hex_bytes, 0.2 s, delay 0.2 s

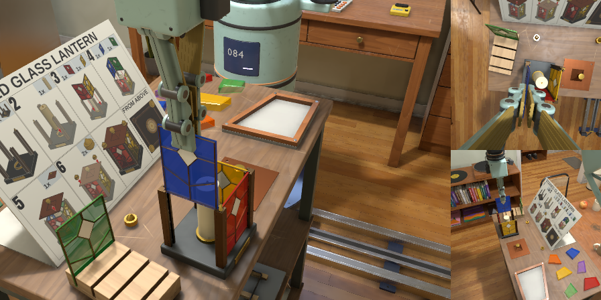R -56 346 506, 0 100 0, 46 0 89, 3. Camera 1472, -1 60 80, 100 1 0

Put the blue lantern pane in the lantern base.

7FE7FC9F4800800800FFF
